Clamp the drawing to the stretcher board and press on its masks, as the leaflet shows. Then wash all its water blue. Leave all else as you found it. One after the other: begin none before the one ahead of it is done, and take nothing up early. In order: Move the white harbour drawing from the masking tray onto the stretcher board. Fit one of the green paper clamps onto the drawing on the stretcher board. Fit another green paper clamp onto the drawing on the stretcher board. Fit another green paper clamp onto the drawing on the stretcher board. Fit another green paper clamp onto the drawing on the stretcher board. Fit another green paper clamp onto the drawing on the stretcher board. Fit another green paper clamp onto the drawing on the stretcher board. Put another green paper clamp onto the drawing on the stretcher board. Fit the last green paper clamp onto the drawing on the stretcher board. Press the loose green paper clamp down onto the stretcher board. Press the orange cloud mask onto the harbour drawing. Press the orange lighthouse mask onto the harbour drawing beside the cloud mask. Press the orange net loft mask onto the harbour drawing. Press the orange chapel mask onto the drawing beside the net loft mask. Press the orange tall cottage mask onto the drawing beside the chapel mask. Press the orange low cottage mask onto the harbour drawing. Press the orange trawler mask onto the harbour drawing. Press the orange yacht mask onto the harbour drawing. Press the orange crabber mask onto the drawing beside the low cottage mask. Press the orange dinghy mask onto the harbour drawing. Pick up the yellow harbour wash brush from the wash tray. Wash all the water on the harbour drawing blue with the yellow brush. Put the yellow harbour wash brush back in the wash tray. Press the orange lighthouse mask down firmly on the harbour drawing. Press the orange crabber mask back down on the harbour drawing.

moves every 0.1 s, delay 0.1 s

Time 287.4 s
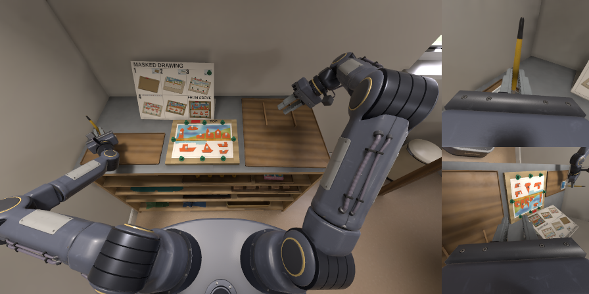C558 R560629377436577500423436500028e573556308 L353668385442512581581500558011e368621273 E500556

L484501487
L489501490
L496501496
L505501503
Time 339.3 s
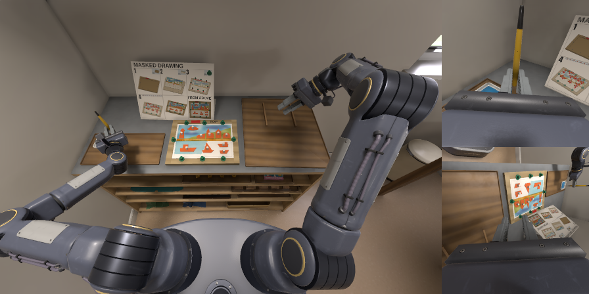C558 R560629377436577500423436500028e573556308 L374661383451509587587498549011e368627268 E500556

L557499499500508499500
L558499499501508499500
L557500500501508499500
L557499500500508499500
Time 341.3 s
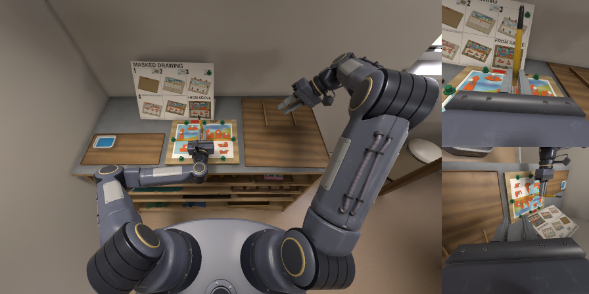C558 R560629377436577500423436500028e573556307 L479667383500509600600493501011e402652312 E500556

hold
hold
hold
L500500500501500500500
L500501500
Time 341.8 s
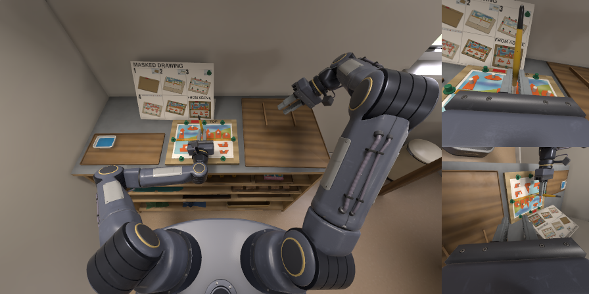C558 R560629377436577500423436500028e573556307 L479668383500509600600493501011e402652312 E500556

L500503498501500500500
L501504497
L503503498
L506501499
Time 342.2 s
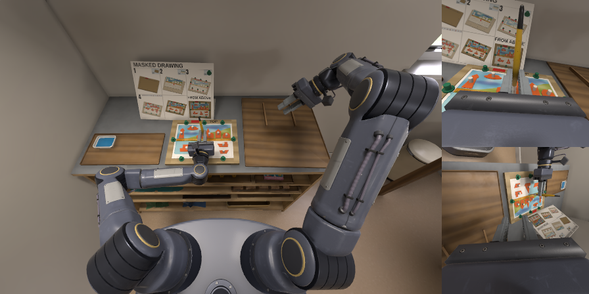C558 R560629377436577500423436500028e573556308 L479669383500507600600493501011e403653312 E500556

L511501499
L516501499
L518501498e516497513
L518501498e517490517
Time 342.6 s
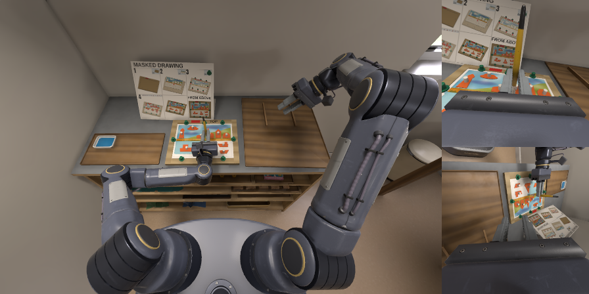C558 R560629377436577500423436500028e573556308 L484669383499507600600494501011e406654313 E500556

L517501499e516492514
L517501499e517499510
L517501498e517496511
L517501499e518491513
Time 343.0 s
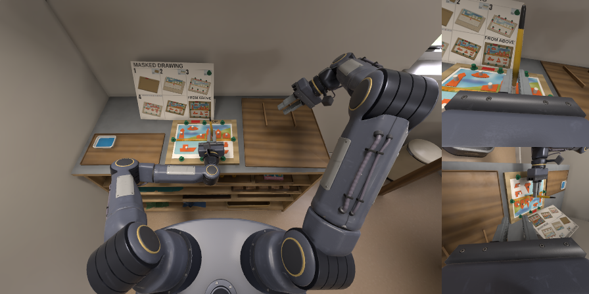C558 R560629377436577500423436500028e573556308 L492669383500507600600493501011e415650321 E500556

L517501499e518494511
L517501499
L516501498
L517501498499500500500e518495509
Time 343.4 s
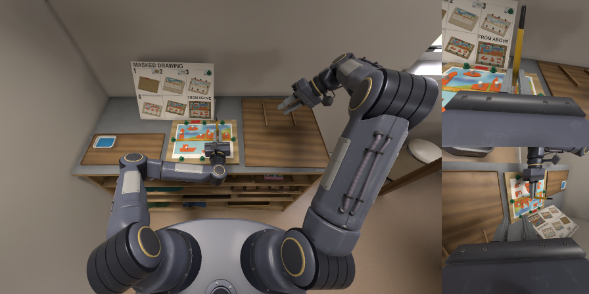C558 R560629377436577500423436500028e573556308 L498669383499507600600494501011e422650324 E500556

L515501499499500506500e520484514
L512500500499500511500e518485512
L508497500499500508500e510488508
L503494500500500503500e503494503
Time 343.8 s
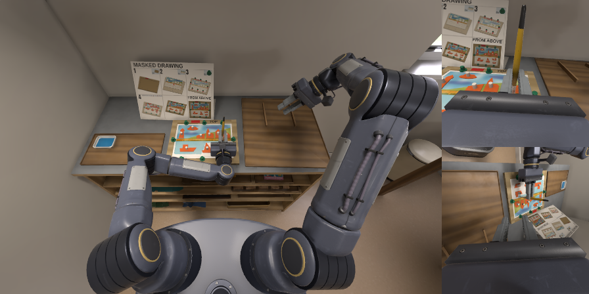C558 R560629377436576500424436500028e573556308 L503669383498508600600504501011e429644329 E500556

L499494498500500502500
L498497494500500502500
L499502494
L499505495
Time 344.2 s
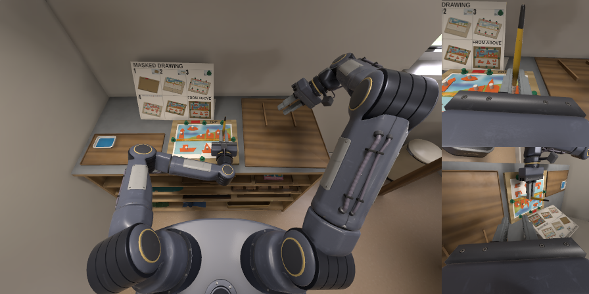C558 R560629377436576500424436500028e573556308 L503668381498508600600507501011e429644329 E500556

L496504497
L493502499
L489501499
L485501499
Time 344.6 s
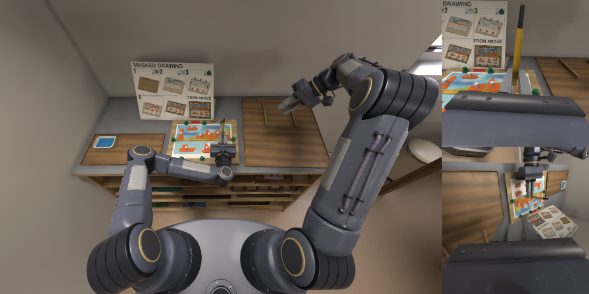C558 R560629377436576500424436500028e573556308 L501669381499507600600506501011e427644328 E500556

L483501499
L483501500
L483501500
L483501499
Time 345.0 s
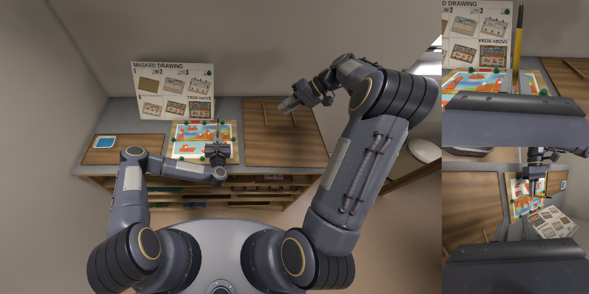C558 R560629377436576500424436500028e573556308 L495669381499507600600506501011e420643327 E500556

L483501499
L483501499
L483501499
L483501499500500500500
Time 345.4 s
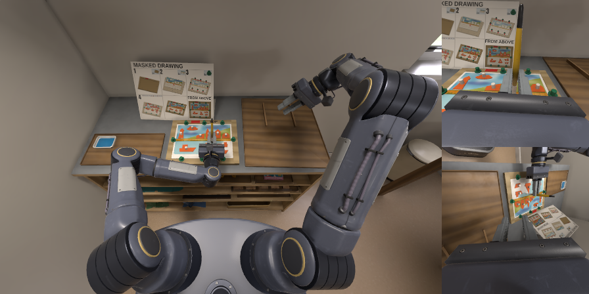C558 R560629377436576500424436500028e573556308 L489669381499507600600506501011e416642325 E500556

L485501499500500494500
L487500499500500489500
L491495501499500492500
L496488502
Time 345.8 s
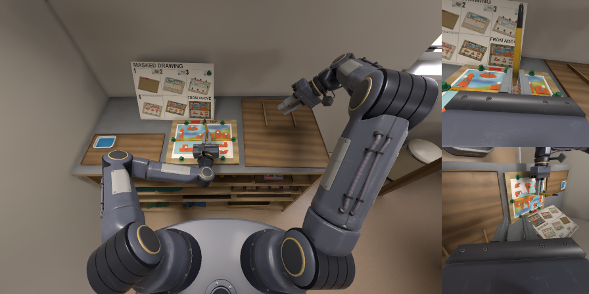C558 R560629377436576500424436500028e573556308 L484669381500507600600496501011e410642322 E500556

L497479500500499499500
L491477497500498500500
L474483497501495500500
L457493499501492500500
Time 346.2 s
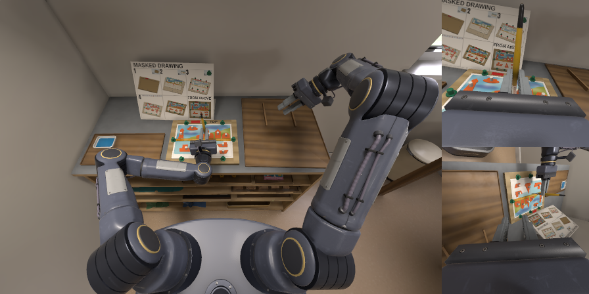C558 R560629377436576500424436500028e573556308 L478661381496508600600495504011e404637320 E500556

L449498500500491501500e473490483
L447500500500491501500e472488481
L448500500500491501500
L449499500500491501500
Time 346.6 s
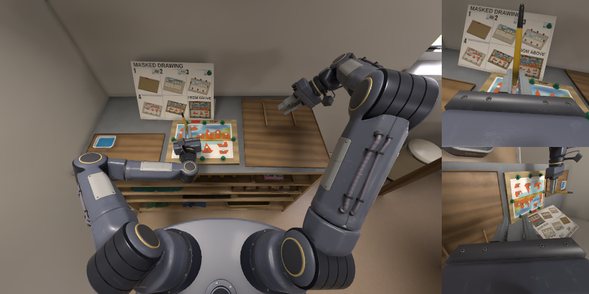C558 R560629377436576500424436500028e573556307 L459661381485508599599496516011e395634314 E500556

L448499500500490501500
L447499499500490500500
L448499499500490500500
L449499500500491501500
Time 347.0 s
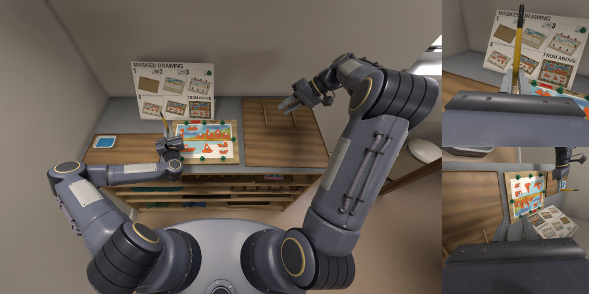C558 R560629377436577500423436500028e573556308 L434661381469508595595497531011e383629301 E500556

L449500500500491501500
L448500499499490501500
L448499499500490501500
L449499500500491501500
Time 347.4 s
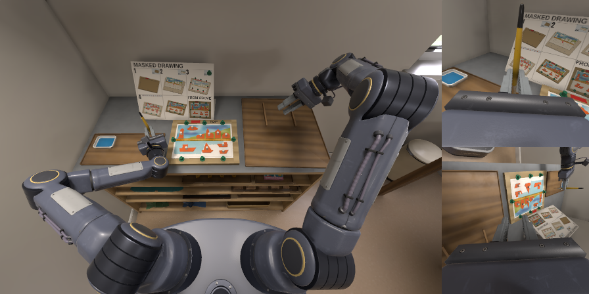C558 R560629377436577500423436500028e573556308 L414661382458508590590499543011e377626294 E500556

L448499500500491501500e490488483
L448499499500491500500
L455499499500492500500
L462499499500493500500
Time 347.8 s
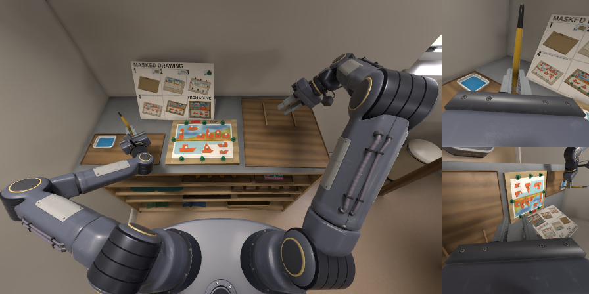C558 R560629377436577500423436500028e573556308 L392661382446508584584499554011e373621286 E500556

L477499499500495501500
hold
hold
hold
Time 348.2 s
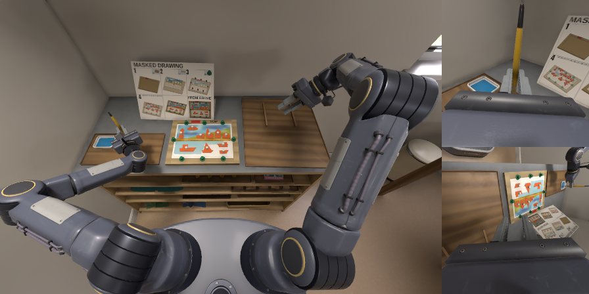C558 R560629377436577500423436500028e573556308 L384661382442507581581500559011e372620283 E500556

hold
hold
L488500500
L474501500
L463501500
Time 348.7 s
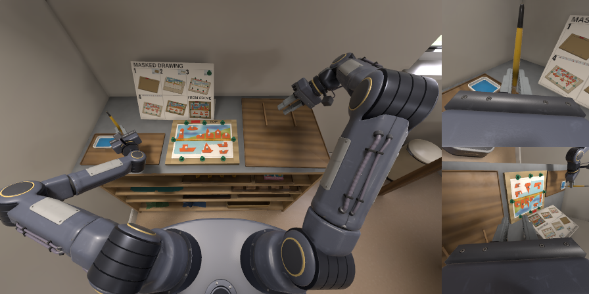C558 R560629377436577500423436500028e573556308 L381661382442507581581500559011e371620283 E500556

L459502500
L457502501
L458502501499501500500
L459504500
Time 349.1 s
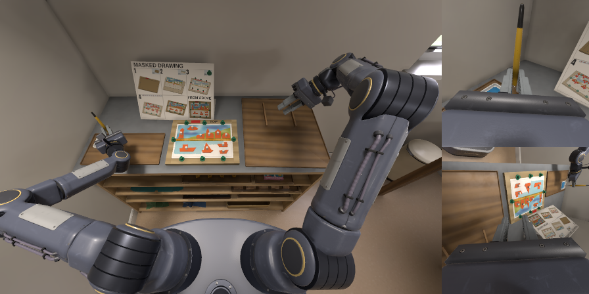C558 R560629377436577500423436500028e573556308 L364663383442507581581500558011e369617276 E500556

L463507499
L478515500
L490521499
L499519498
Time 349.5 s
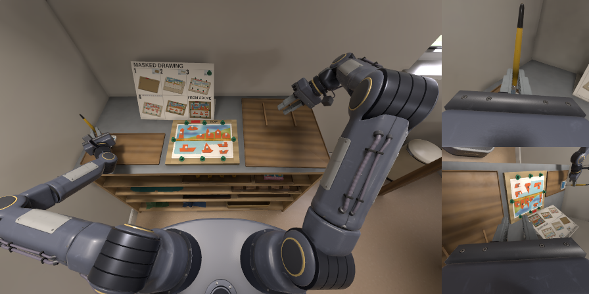C558 R560629377436577500423436500028e574556308 L351668384442508581582500558011e368618273 E500556

L503511498
L508504502
L513501507
L512501507500500499500
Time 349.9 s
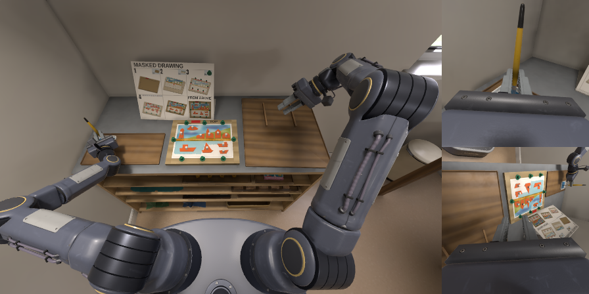C558 R560629377436577500423436500028e573556308 L353672385442507581581501558011e369623275 E500556

L505501502
L495501495
L488501489
L483501486
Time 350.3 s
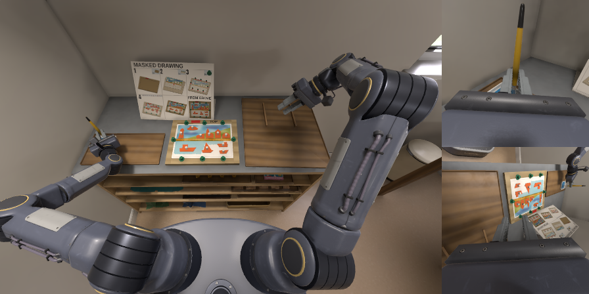C558 R560629377436577500423436500028e573556308 L351672384442508581581500558011e369623274 E500556

L484501487
L489501491
L496501496
L505501503
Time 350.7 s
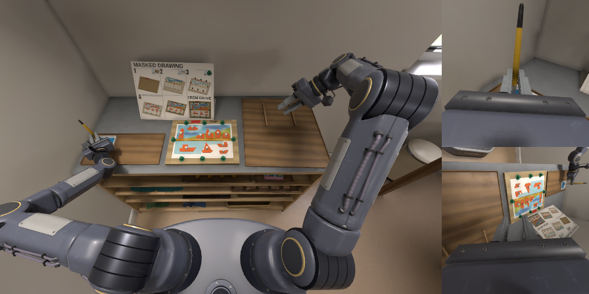C558 R560629377436577500423436500028e573556308 L347672381443507582582499558011e368623270 E500556

L513501508
L518501511
L519501511
L513501507
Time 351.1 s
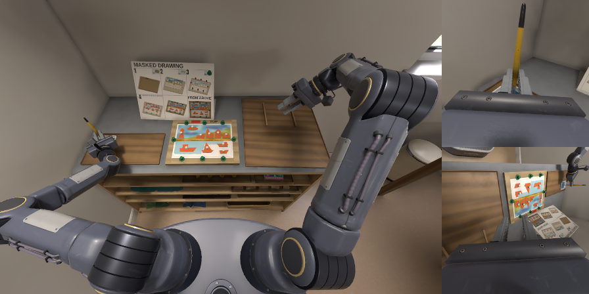C558 R560629377436577500423436500028e573556308 L352672384442507581581501558011e369623274 E500556

L505501502
L495501495
L488501490
L484501487
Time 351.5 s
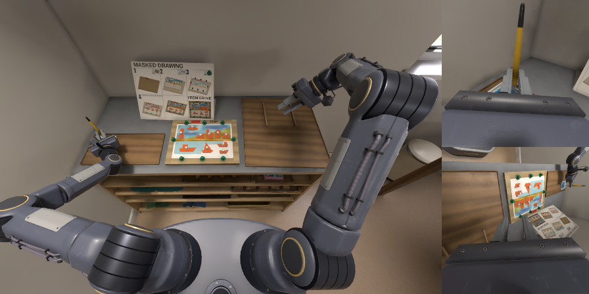C558 R560629377436577500423436500028e573556308 L351672384442508581582500558011e369624274 E500556

L484501487
L489501491
L496501496
L505501503
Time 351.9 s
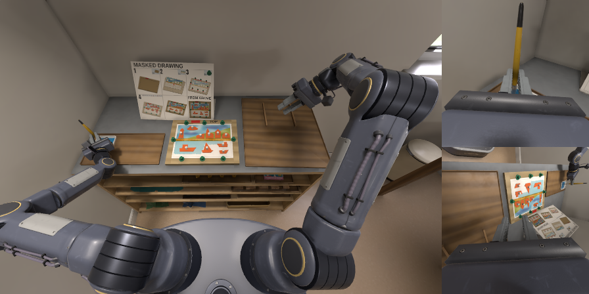C558 R560629377436577500423436500028e573556308 L347672381442507581582499558011e368623270 E500556

L513501508
L518501511
L518501511e504500515
L513501507e503500511
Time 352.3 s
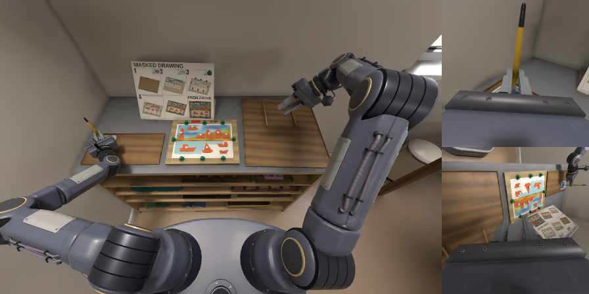C558 R560629377436577500423436500028e573556308 L353672385442507581581501558011e369623275 E500556

L505501502
L496501495
L489501490
L483501487
